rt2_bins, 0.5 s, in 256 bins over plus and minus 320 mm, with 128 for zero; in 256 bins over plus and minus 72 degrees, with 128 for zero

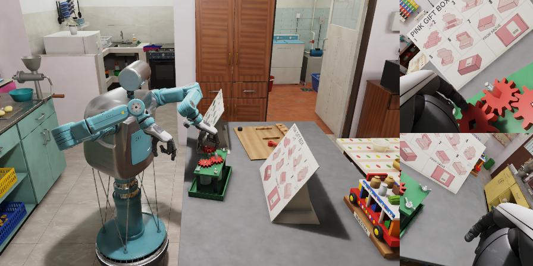R 490 -331 245, 0 1 -100, 100 0 0, 42, tips 15 8 125, 15 86 125, 6 43 74. L 570 -54 171, 0 -2 -100, -90 -43 1, 30, tips 15 -15 124, 16 -76 126, 6 -44 63. Base. Camera 1095 -1307 854, -38 83 -41, 91 41 -1

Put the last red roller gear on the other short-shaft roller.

0 128 128 128 128 128 128 144 128 128 128 128 128 128 128 128 128 129 129 124 128 128 128 216 128 128 128 128 128 128 128 128 128 128 128 128
